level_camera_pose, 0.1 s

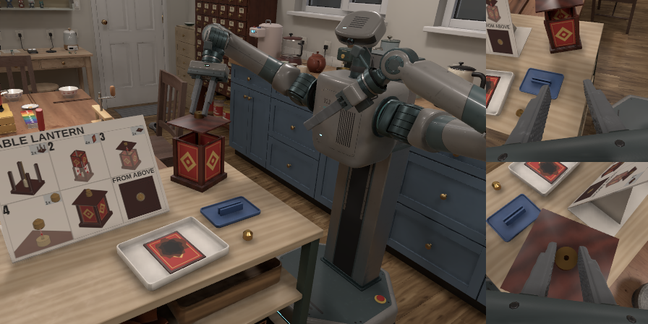R -129 374 1199, -18 82 -55, -95 0 32, 32. L 207 321 978, -60 69 40, 56 -1 83, 50. Base. Camera 626, 2 42 91, 100 -4 0
R468593550482582445405500532032 L552580495440569540556499583050 B500500500

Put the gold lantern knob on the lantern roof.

R468595550482582445405500531022
